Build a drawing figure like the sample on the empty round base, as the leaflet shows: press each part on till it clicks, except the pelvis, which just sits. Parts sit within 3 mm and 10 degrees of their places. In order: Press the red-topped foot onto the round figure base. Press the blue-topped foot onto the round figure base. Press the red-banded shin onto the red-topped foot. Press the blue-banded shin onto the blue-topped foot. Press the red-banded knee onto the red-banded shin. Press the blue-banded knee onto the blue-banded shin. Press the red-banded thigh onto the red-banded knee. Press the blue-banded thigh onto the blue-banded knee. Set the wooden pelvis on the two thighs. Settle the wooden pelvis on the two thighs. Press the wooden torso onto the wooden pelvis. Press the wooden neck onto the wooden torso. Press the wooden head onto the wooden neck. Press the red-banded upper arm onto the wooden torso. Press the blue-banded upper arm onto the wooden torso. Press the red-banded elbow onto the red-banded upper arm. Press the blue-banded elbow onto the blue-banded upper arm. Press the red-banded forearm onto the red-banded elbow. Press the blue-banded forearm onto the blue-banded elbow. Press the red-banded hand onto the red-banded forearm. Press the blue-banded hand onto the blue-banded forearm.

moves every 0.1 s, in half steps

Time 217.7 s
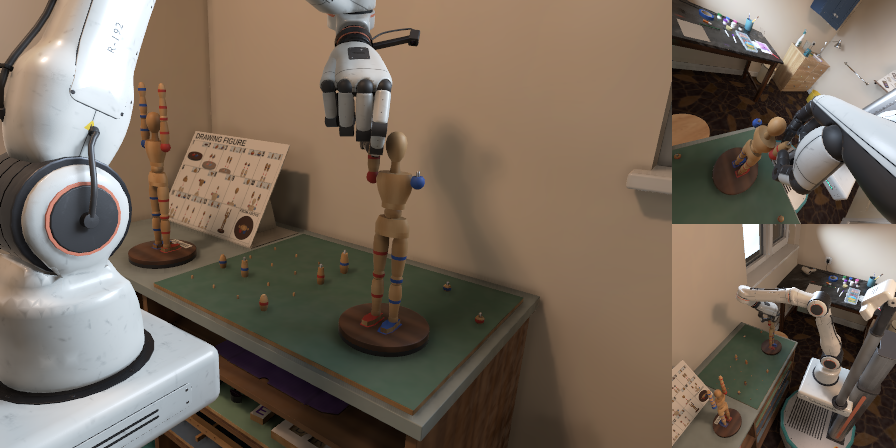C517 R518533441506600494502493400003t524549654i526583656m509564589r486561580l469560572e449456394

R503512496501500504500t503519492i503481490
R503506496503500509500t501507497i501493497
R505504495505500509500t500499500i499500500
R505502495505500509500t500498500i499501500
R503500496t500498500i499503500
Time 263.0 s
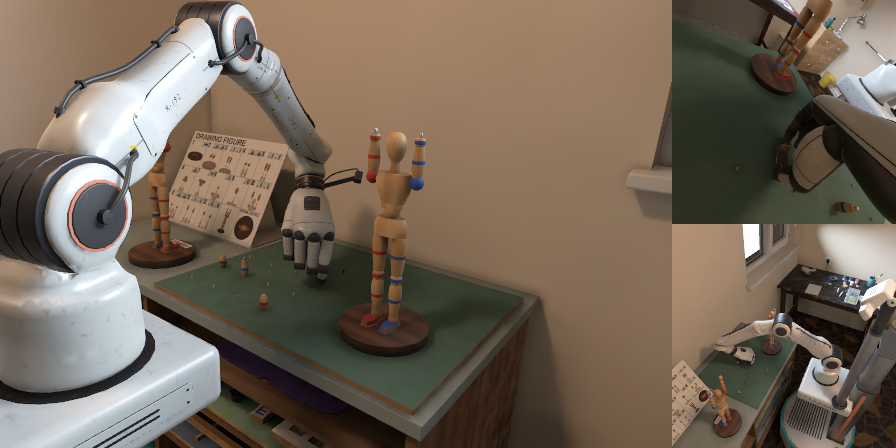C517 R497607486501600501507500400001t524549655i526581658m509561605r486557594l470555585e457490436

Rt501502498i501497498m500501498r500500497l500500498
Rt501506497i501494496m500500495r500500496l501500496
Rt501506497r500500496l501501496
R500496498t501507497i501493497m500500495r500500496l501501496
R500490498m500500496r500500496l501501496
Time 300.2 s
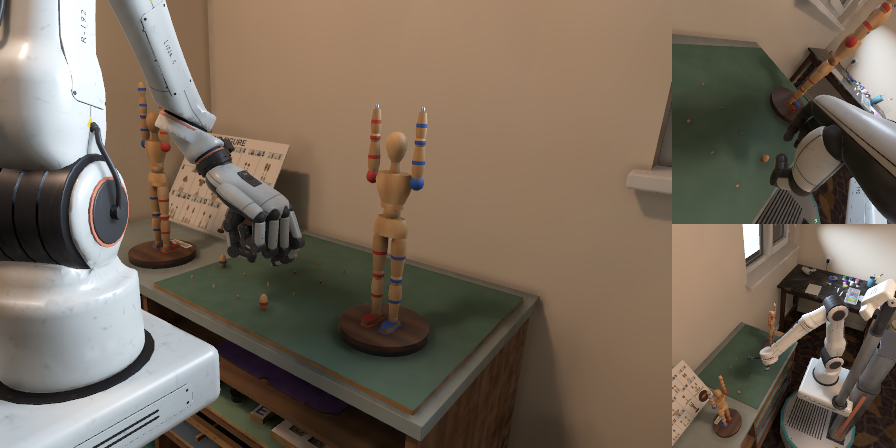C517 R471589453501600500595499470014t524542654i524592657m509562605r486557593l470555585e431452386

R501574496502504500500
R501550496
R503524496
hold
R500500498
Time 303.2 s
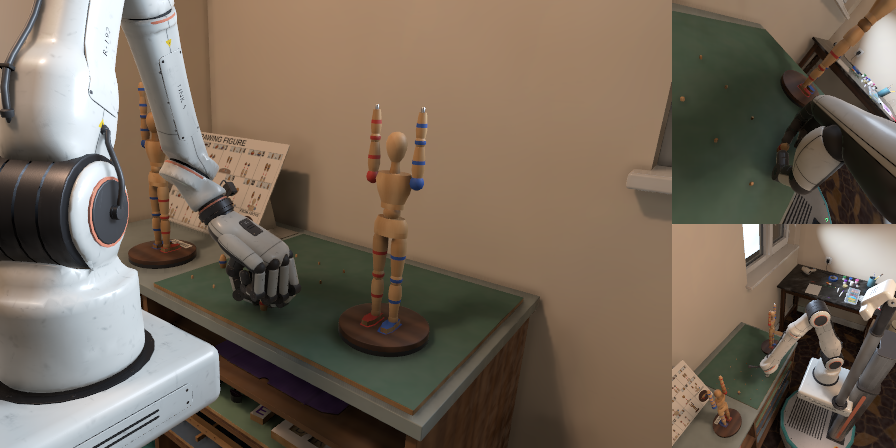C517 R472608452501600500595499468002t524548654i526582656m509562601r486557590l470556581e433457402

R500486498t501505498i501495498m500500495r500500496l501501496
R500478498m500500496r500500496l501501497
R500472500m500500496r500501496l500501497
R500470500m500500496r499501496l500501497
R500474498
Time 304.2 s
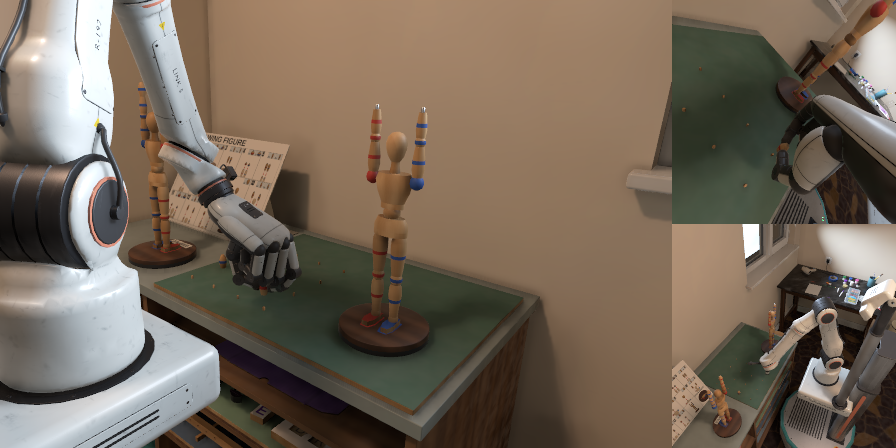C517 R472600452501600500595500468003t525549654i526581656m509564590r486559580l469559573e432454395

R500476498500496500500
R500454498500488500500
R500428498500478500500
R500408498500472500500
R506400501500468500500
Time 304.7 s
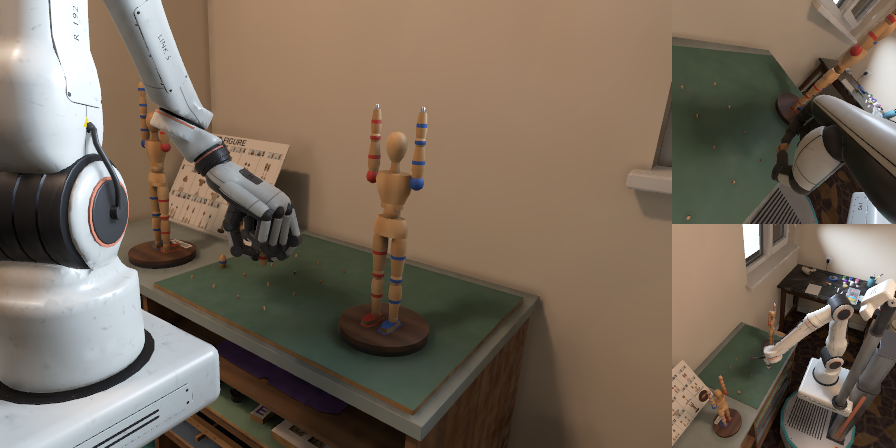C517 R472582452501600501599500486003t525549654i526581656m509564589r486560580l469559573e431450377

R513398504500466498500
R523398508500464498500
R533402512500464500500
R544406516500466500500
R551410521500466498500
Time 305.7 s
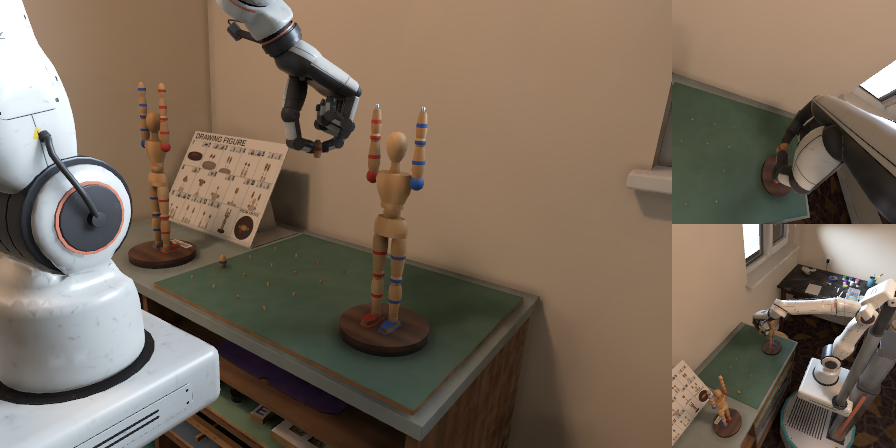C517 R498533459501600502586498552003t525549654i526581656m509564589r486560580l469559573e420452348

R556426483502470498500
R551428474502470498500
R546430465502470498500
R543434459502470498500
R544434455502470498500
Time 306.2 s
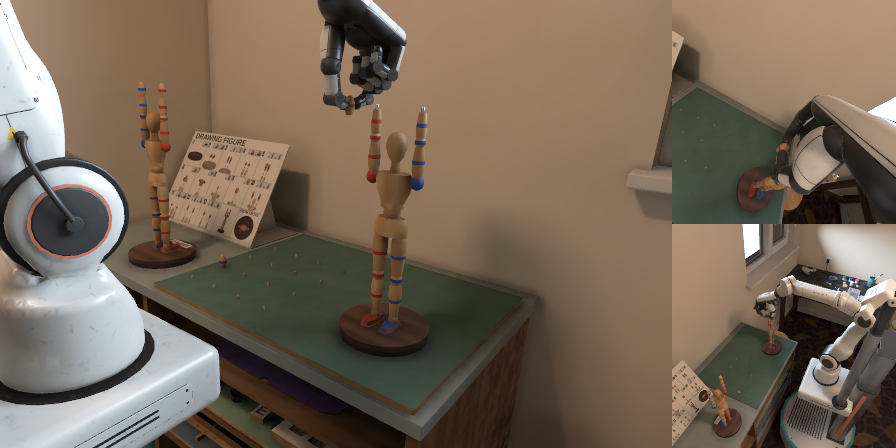C517 R511513450501600504567496574003t525549654i526581656m509564589r486560580l469559573e414452351

R544436453500470498500
R542448452500470500500
R540466456500472500500
R525500472498484502500
R508526489498494502500
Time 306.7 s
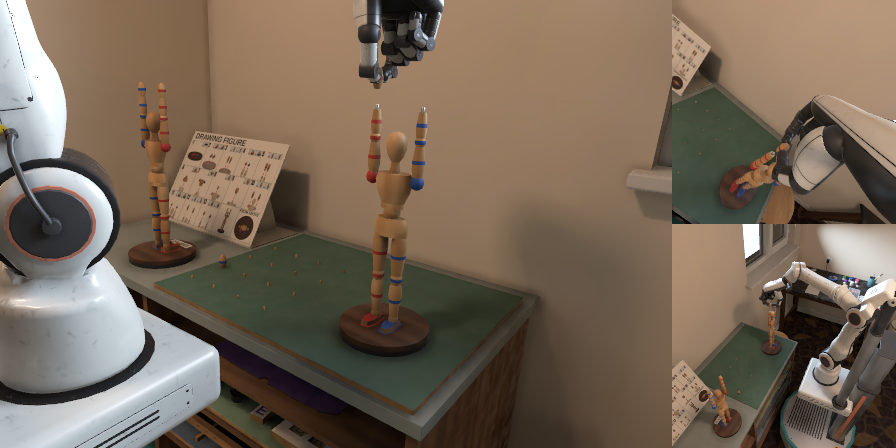C517 R520505440501600505549495587003t525549654i526581656m509564589r486560580l469559573e416451359

R498526500
hold
hold
hold
R502504500502500498500
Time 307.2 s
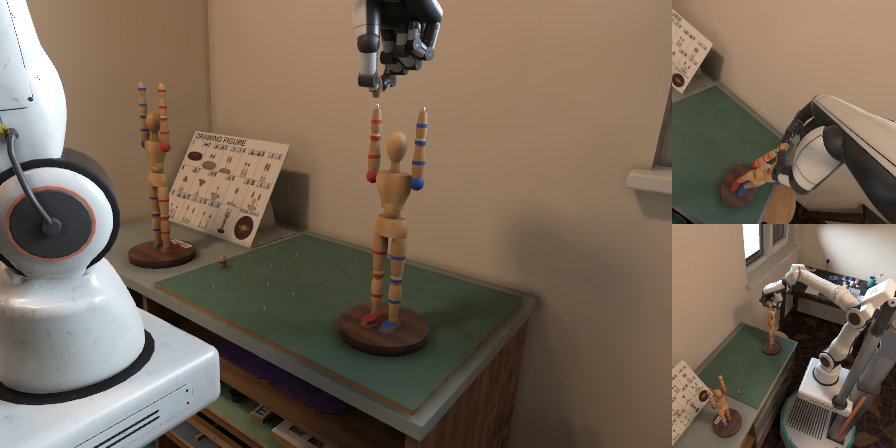C517 R520507440501600505548495587003t525549654i526581656m509564589r486560580l469559573e416451359

R502506500504500499500
R502506500
R500504500
R500508500
R500508500
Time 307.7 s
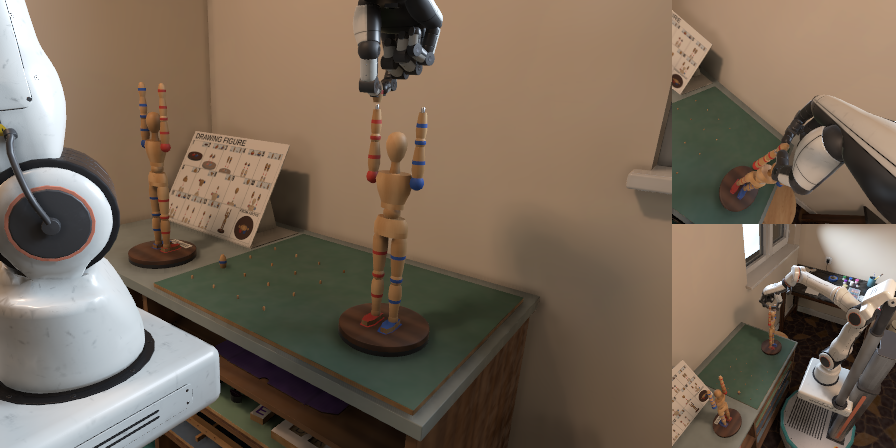C517 R520509440501600506548494587003t525549654i526581656m509564589r486560580l469559573e415451359

R500508500
R498506500
R498504498
R500500498
hold
hold
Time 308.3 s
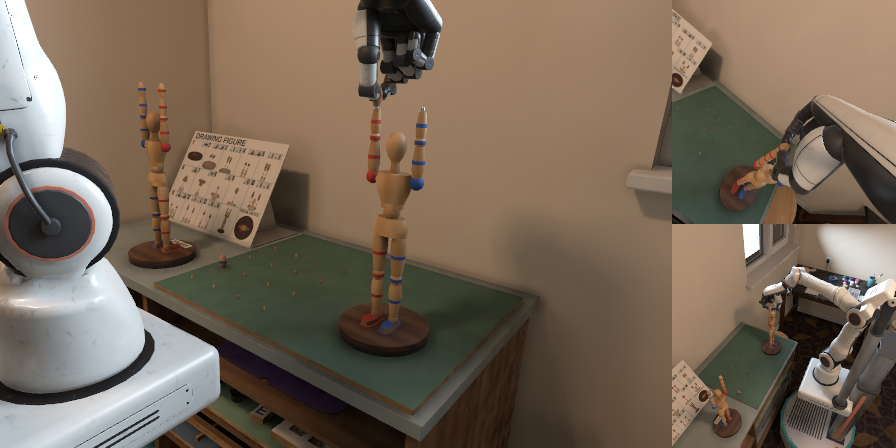C517 R520511440501600506548494587003t525549654i526581656m509564589r486560580l469559573e415451359

R500500500499500496500t501507498i501494498m500499501r500501500
Rt502515494i502487494m500499503r500500502l501499502
R498504500498500498500t503523489i504479488m500499502l501499501
R498510500t503524487i504478486m499500500r499500500
R498512500t504525487i505477486m500500498r499501498l500501499
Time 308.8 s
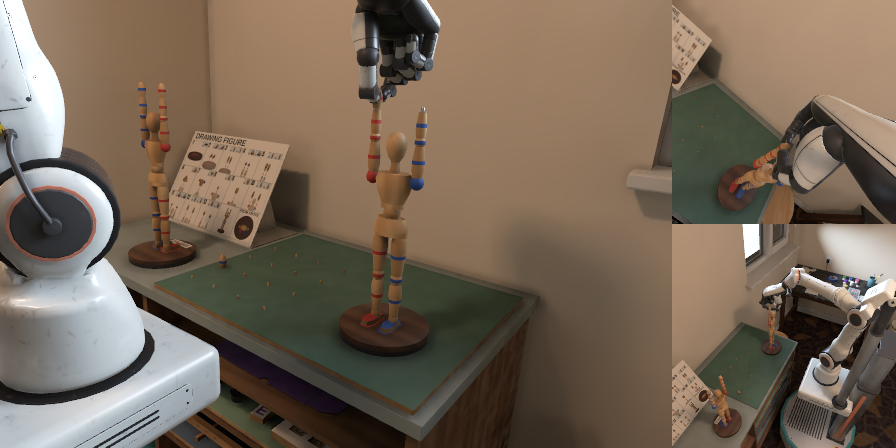C517 R520511440504600505548494587001t525550654i526581656m509563591r486560581l469558574e415451358

R500514498m500501498
R500518498l500501499
R502520498r500501499
R502520498
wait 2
R500522498
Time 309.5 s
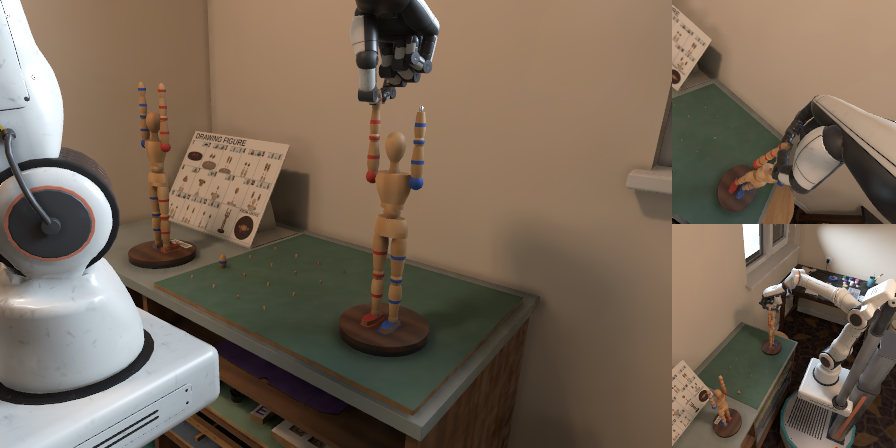C517 R520512440504600506548493587001t525550653i526581655m509564589r486561579l469560573e415451358

R500524498
hold
hold
R502518498t501513495i502487494
R502510498500500502500t500500501i500499500
R502506498501500504500t500499500i500501500
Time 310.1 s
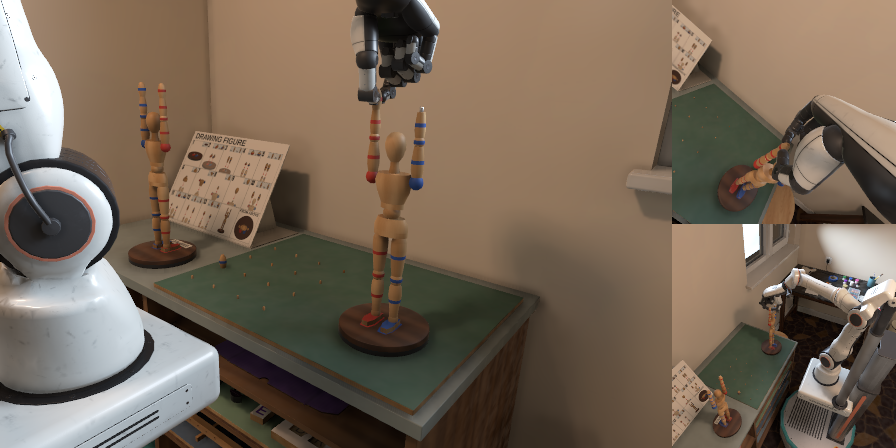C517 R520512440503600506548493587003t524549653i526582656m509564589r486561579l469560573e414451358

R502502498t500498500i500501500
R502498500t500498499i500501499
Ri500502500
Rt500493500i499509500m500498506r500497504l501497503
Rt500493501i499509501m500499508r501496505l500498504
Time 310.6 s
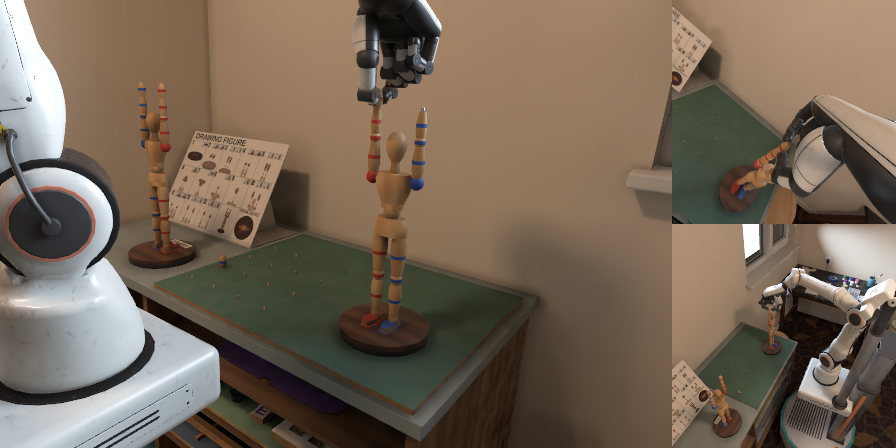C517 R520512440502600506548494587011t524543653i525588656m509563593r486559582l469558574e415451359

R500498498t500496502i499506501m500500508r500498509l501497508
R500494498t500500501m500500508r500499506l501500505
R500476500m500499507l501500503
R496460501m500499506r500500503l501500502
R484458511m500500503r500500503l500500502
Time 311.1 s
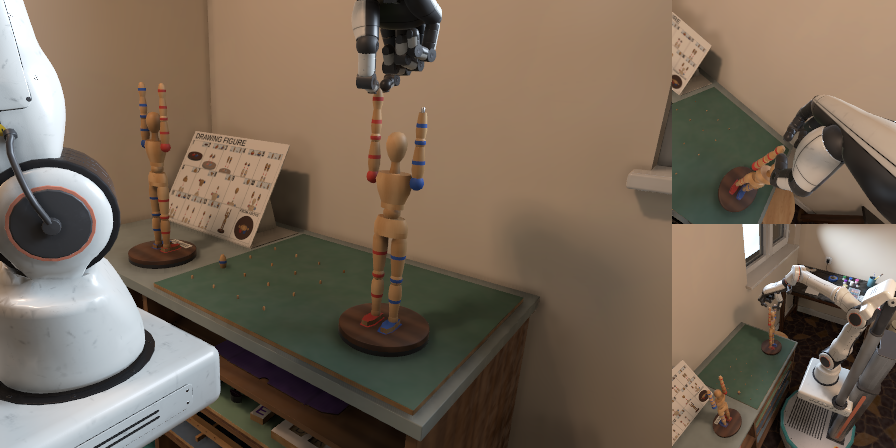C517 R520506441502600506549493587014t524541654i524592657m509562605r486557590l470556581e415451359

R467474525500502502500r500500503l500500502
R453512539r500500503l500500502
R444548545500502500500
R439568549498502500500l501499501
R437570548500504500500l501499501
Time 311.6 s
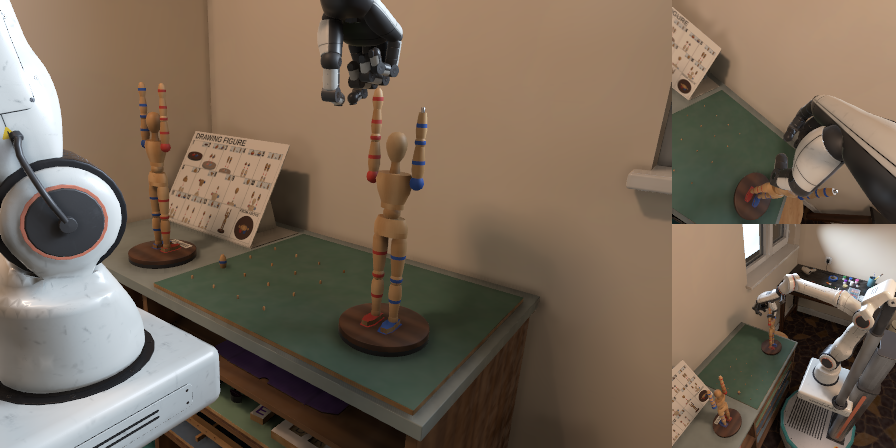C517 R506515452501600505551495586014t524542654i524592657m509562605r486557594l470556584e413452353

R437568546
R437568546500502500500
R439568547500502500500
R437568548500502500500
R437568546502504500500
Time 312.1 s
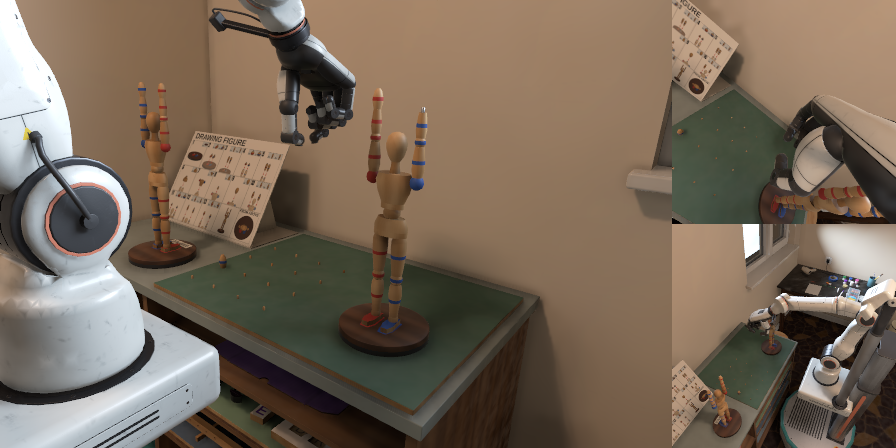C517 R489534466502600503553496585014t524542654i524592657m509562605r486557594l470555585e417452348

R437570548
R439568547502502502500
R439568547500502502500
R439568549500502500500
R437570548500502500500
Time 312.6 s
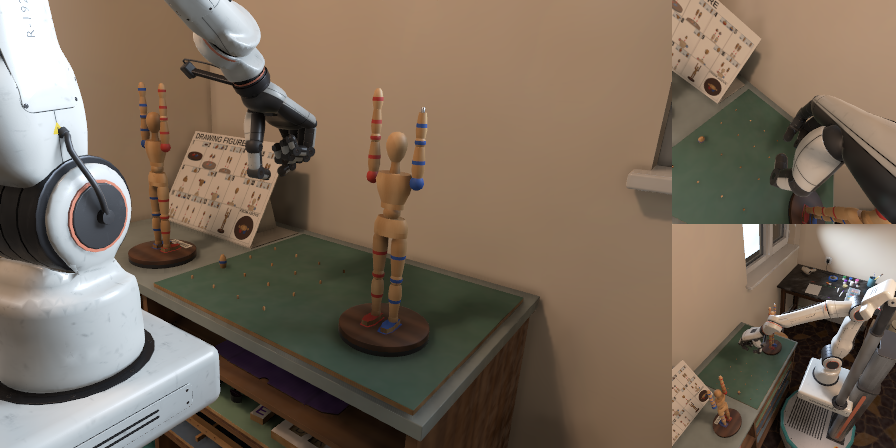C517 R472552480502600502556497583014t524542654i524592657m509562605r486557594l470555585e426450356

R437568546502504502500
R439568547502504502500
R441568547
R439568547500502502500
R439568547
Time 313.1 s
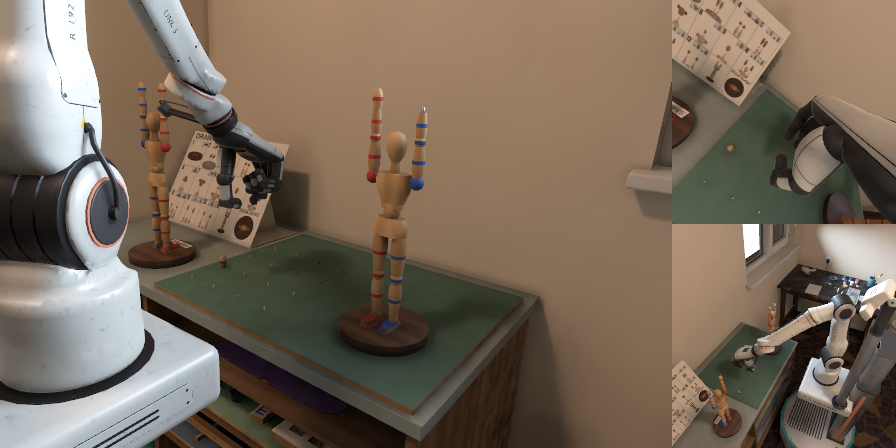C517 R455571493501600501558499581014t524542654i524592657m509562605r486557594l470555585e431450375

R441568547502504500500
R446570544502504500500
R449576538
R463582528500502502500
R479578517502504502500
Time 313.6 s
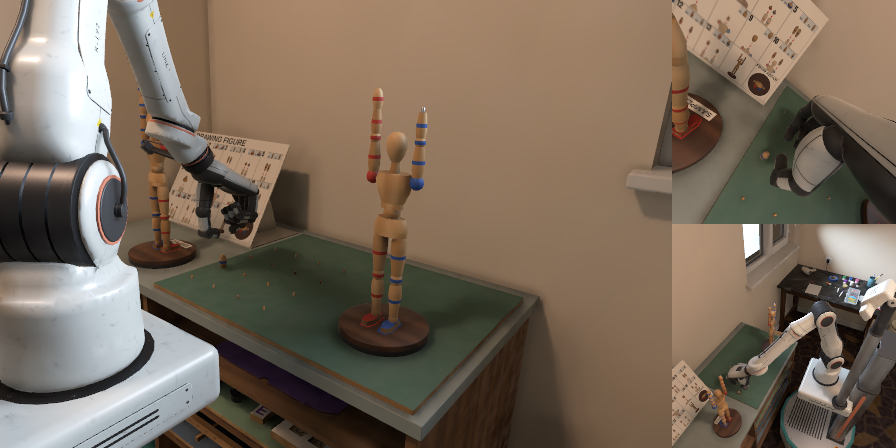C517 R442593504501600500560500580014t524542654i524592657m509562605r486557594l470555585e429455398

R491564507
R500544502
R502522498
R503506496
R503498496500500500500
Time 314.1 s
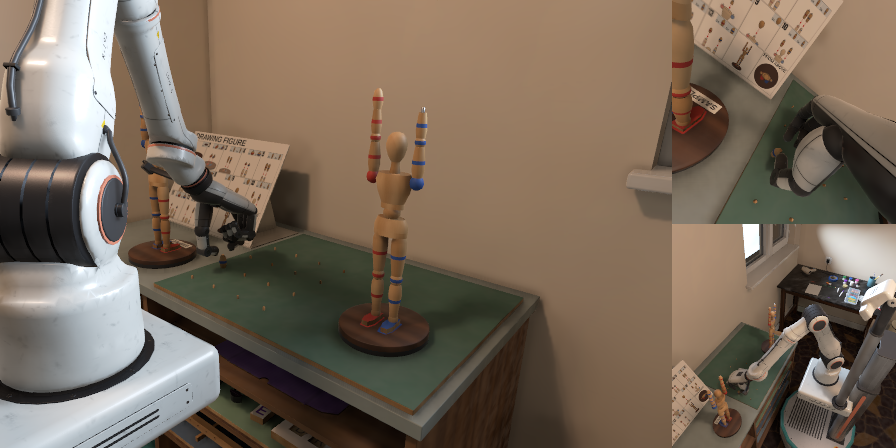C517 R441601505500600501561499579014t524542654i524592657m509562605r486557594l470555585e428459407

R502498498
hold
R500502498
R500514498
R500528498
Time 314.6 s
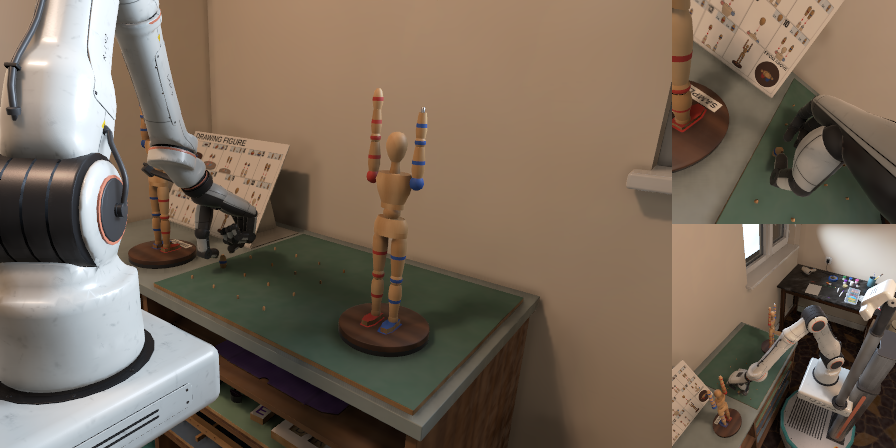C517 R441603505500600500561500579014t524542654i524592657m509562605r486557594l470555585e428460408

R502530498
R502522498
R500512498
hold
hold
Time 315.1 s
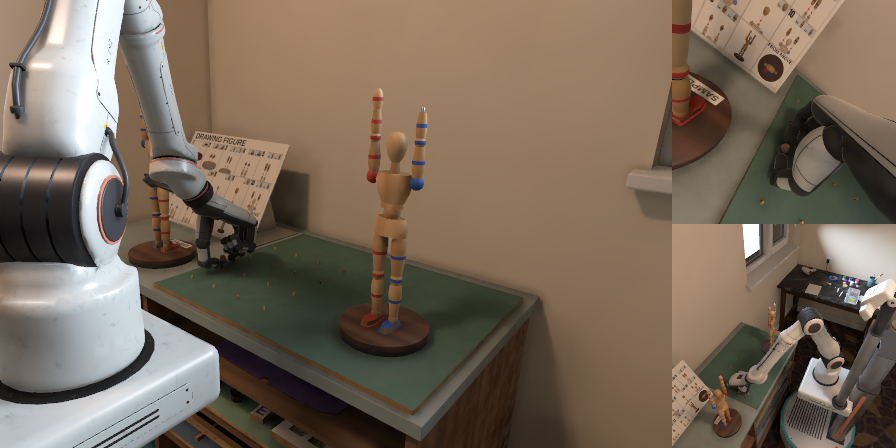C517 R441608505500600500561500579014t524542654i524592657m509562605r486557594l470555585e428462412

Rt500502500i500497500
Rt500505500i500495500
hold
Ri501495500
Rt500502500i501495500
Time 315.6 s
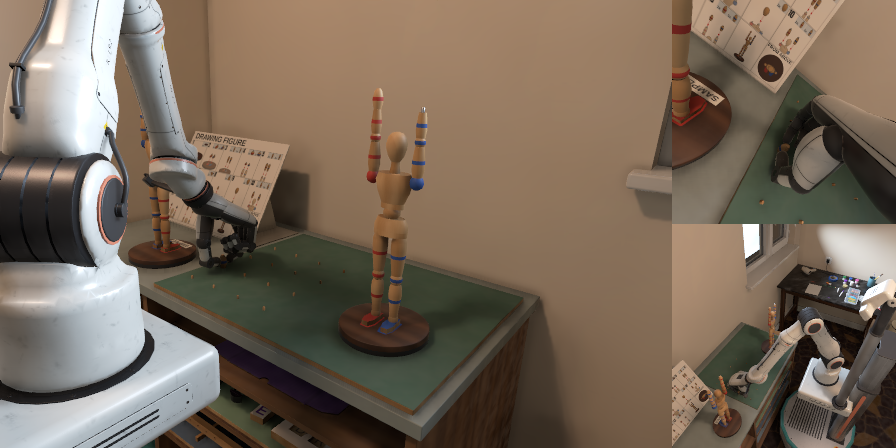C517 R441608505500600500561500579007t524546654i525587657m509562605r486557594l470555585e428462412

Ri501495500
Rt500503500i500495500
Rt500503500i500495500
Rt500500499i500499499
Rt501502499i501497498m500500498r500500498l500500498
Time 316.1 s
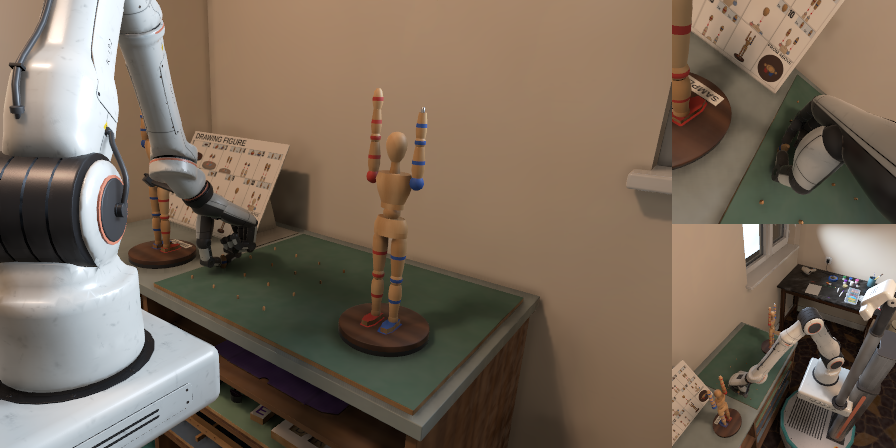C517 R441608505500600500561500579003t524547655i526582657m509562605r486557594l470555584e428462412

Rt501504498i501496497m500499495r500500496l501500496
Rr500500496
R500496498t500506498i500495498m500500495r500500496l501501496
R500492498m500500495r500500496l501501496
R502486498r500500496
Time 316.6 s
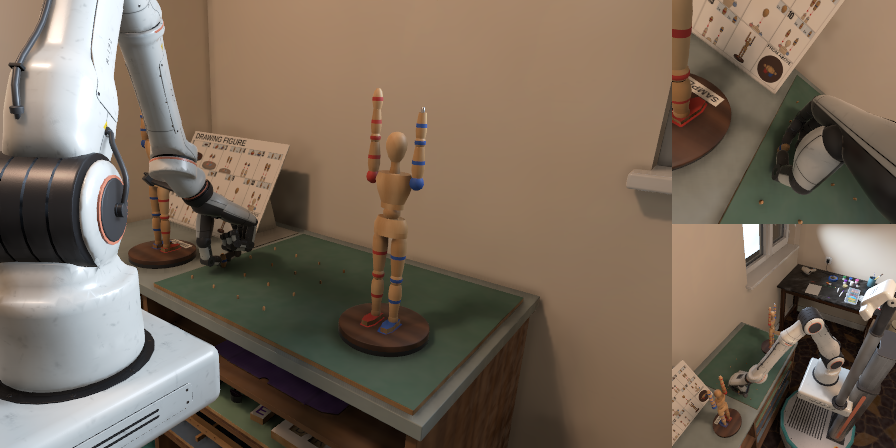C517 R441607505500600500561500579002t524548654i526581656m509562597r486557587l471556578e428462411

R502478498t501505498i501495498m500500496r500501496l500501497
R500470498m500500496r500501496l500501497
R500468498
R501472496m500501496r499501497l500501497
R500482498
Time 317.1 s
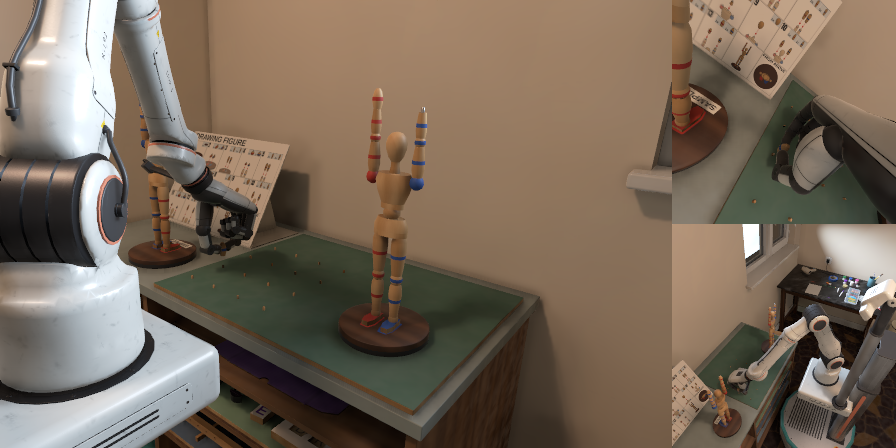C517 R441600505500600501561499579002t524548654i526581656m509562591r486558582l470558574e428459406

R500494498r499502498l500501498
Rm500501499r500502498l500501499
hold
R502494498m500501499r500502499
R505478497
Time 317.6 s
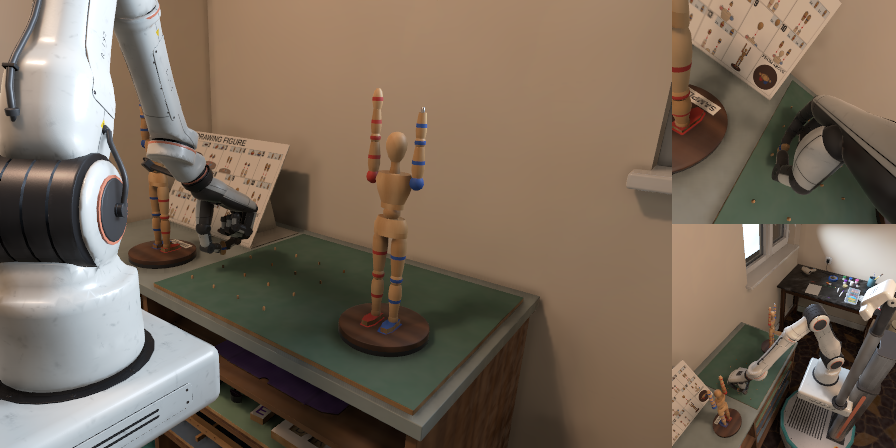C517 R442599505500600500561500579003t524548654i526581656m509564589r486561580l469559572e428459406

R510456491500498500500
R524438480
R538428466500496500500
R550424458500494500500
R554426456
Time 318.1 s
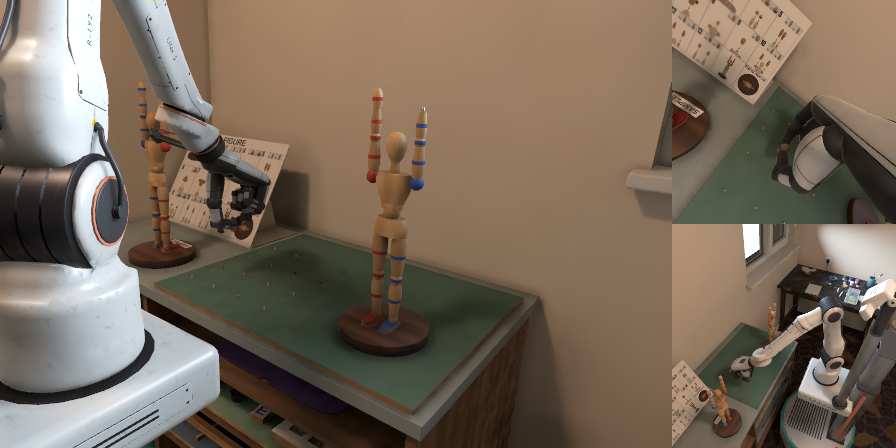C517 R451581497500600501558499581003t524548654i526581656m509564589r486561580l469559572e431452389

R556426455498496500500
R559426453498494500500
R559426453498494500500
R556428455498496500500
R558426455498496500500
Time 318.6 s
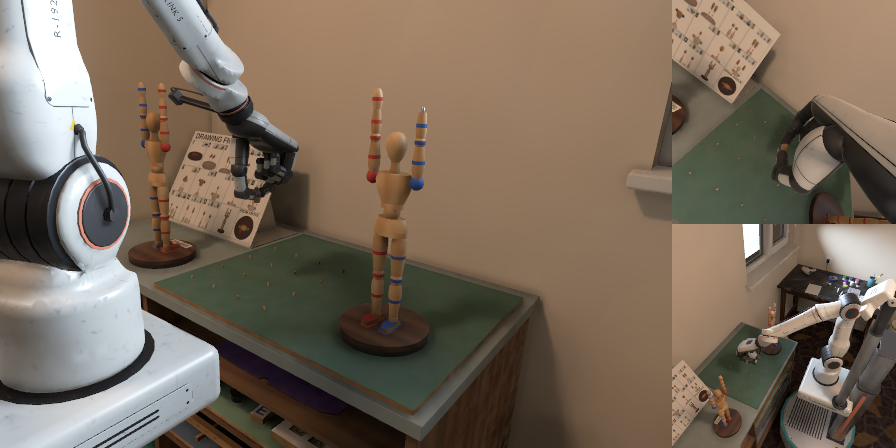C517 R466561485500600501554499584003t524548654i526581656m509564589r486561580l469559572e430449366

R558424455498496500500
R558424455498496500500
R558424455498496500500
R558426455496494499500
R558424455
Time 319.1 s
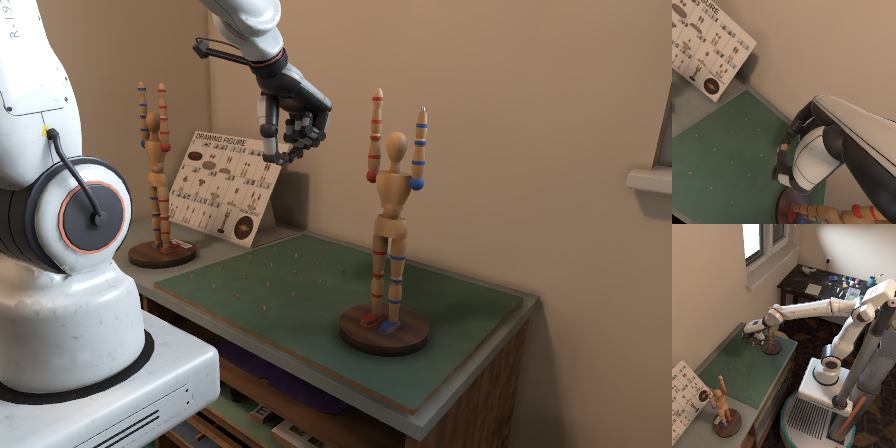C517 R482541472501600501550499586003t524548654i526581656m509564589r486561580l469559572e423451353

R558426455498496500500
R559424453498496500500
R559424453498496500500
R558426455498494500500
R560428455
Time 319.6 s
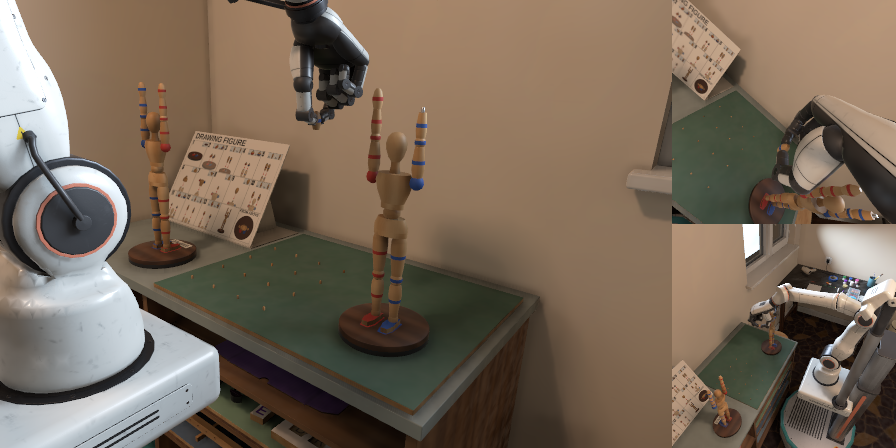C517 R497520460501600502546498589003t524548654i526581656m509564589r486561580l469559572e416452351

R560426455496496499500
R558426455496496499500
R560424455498496500500
R560426455498496500500
R558428455498494500500
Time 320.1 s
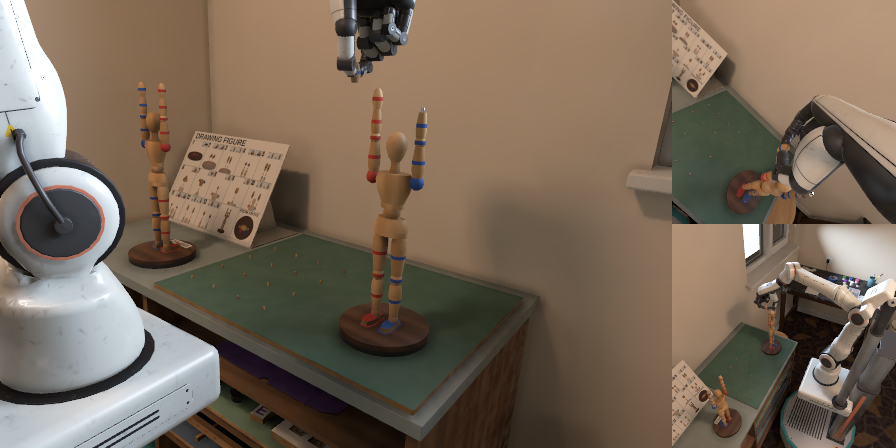C517 R511502448502600501543498590003t524548654i526581656m509564589r486561580l469559572e416451357

R558428455
R560426455496496501500
R561428453496496501500
R563436452498496500500
R565466450498496500500
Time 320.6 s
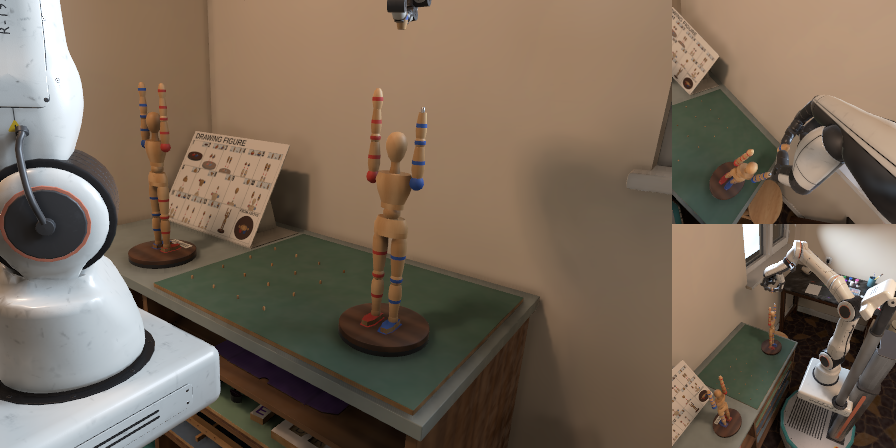C517 R528481434502600501538498592003t524548654i526581656m509564589r486561580l469559572e427450365

R563506452498496502500
R542554467498496502500
R519588483498496500500
R505594495498496498500
R500586498498496498500
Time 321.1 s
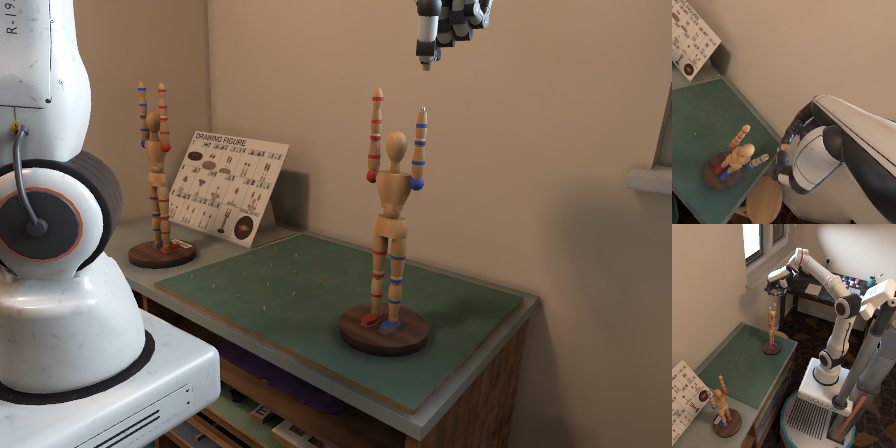C517 R536499428502600500534499594003t524548654i526581656m509564589r486561580l469559572e431449366

R498566500
R498546500500500500500
R498520498
R500506498
hold
hold
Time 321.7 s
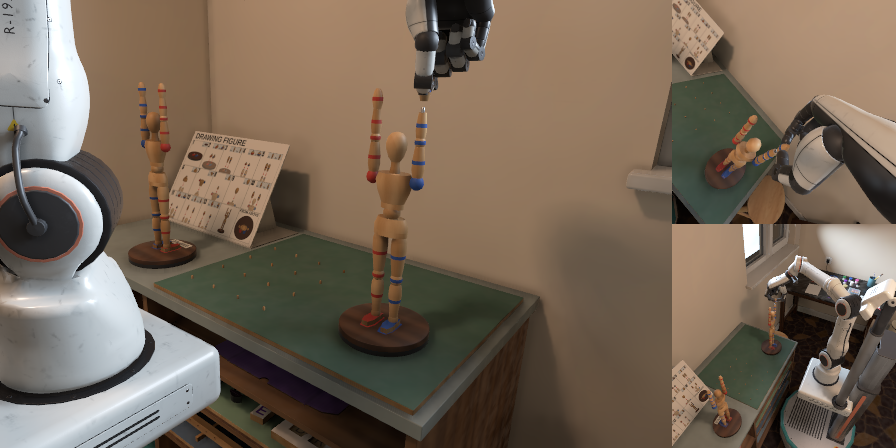C517 R536507428502600500534500594003t524548654i526581656m509564589r486561580l469559572e430449366

hold
hold
R498498500
Ri501496499
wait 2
R500504502
R499508504
